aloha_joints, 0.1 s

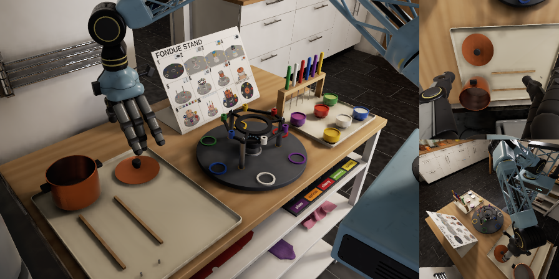R joints 22 61 61 89 -56 67 -118, 774 181 197, -3 0 -100, -98 18 3, 150, tips 0 -88 176, 30 125 157, 0 86 178, -30 122 159. Torso joints 644. Camera 71 637 727, 55 -61 -57, -74 -67 0
[0.385, 1.072, 1.065, 1.551, -0.981, 1.165, -2.059, 0.99, 0.000, -0.088, 0.176, 0.030, 0.125, 0.157, 0.000, 0.086, 0.178, -0.030, 0.122, 0.159, 0.644]

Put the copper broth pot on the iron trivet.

[0.281, 1.121, 1.055, 1.438, -1.000, 1.187, -2.083, 0.98, 0.000, -0.087, 0.176, 0.030, 0.124, 0.157, 0.000, 0.085, 0.178, -0.030, 0.126, 0.156, 0.644]
